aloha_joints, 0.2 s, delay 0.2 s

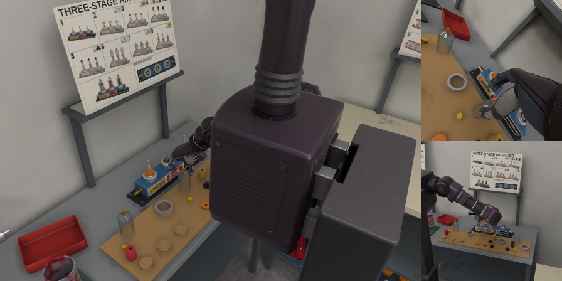R joints 3 59 -30 114 34 -48 28, 416 -253 140, 0 0 -100, 97 26 1, 44, tips 12 11 104, 20 68 106, 6 68 106, -9 34 55, -18 33 50. Torso joints 851. Base. Camera -91 410 852, 42 -70 -58, -85 -53 2
[0.054, 1.031, -0.518, 1.984, 0.598, -0.835, 0.494, 0.55, 0.012, 0.011, 0.104, 0.020, 0.068, 0.106, 0.006, 0.068, 0.106, -0.009, 0.034, 0.055, -0.018, 0.033, 0.050, 0.851, 0.000, 0.000, 0.000]

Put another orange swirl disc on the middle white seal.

[-0.305, 0.988, -0.425, 1.983, 0.285, -0.660, 0.670, 0.55, 0.012, 0.011, 0.104, 0.020, 0.068, 0.106, 0.006, 0.068, 0.106, -0.009, 0.034, 0.055, -0.018, 0.033, 0.049, 0.851, 0.000, 0.000, 0.000]
